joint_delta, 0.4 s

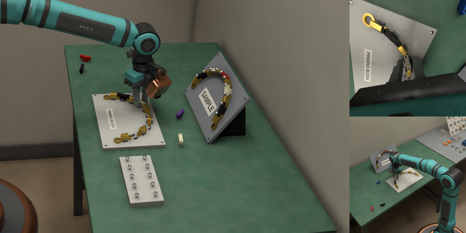R joints -20 0 107 0 72 62, 615 198 34, 0 0 -100, 67 74 0, 26. Camera 738 -1436 1027, 0 84 -54, 99 6 9

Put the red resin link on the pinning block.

R452480487500534511500
